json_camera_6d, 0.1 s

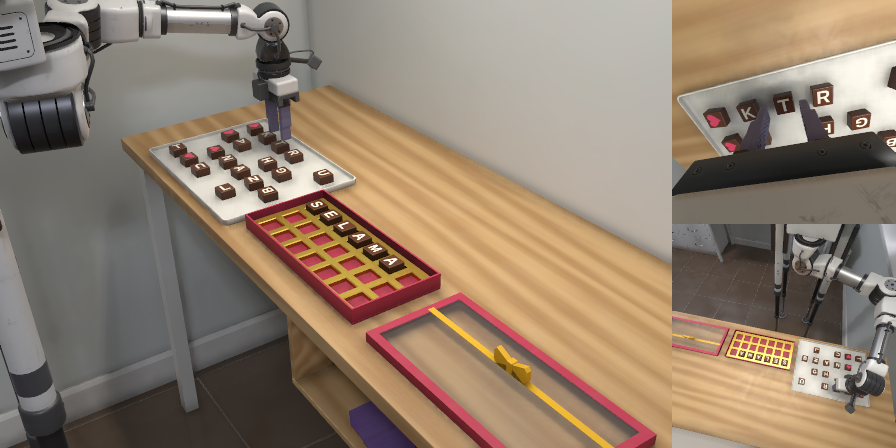R -117 -195 1668, 5 86 50, 52 40 -75, 42. Base. Camera 706, -4 -87 -50
{"arm": {"position": [-0.117, -0.195, 1.668], "rotation": [0.852, -0.299, 0.429, 0.520, 0.405, -0.752], "gripper": 0.042}, "base": [0.000, 0.000, 0.000]}

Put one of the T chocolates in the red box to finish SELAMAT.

{"arm": {"position": [-0.116, -0.188, 1.671], "rotation": [0.857, -0.295, 0.423, 0.513, 0.407, -0.756], "gripper": 0.042}, "base": [0.000, 0.000, 0.000]}
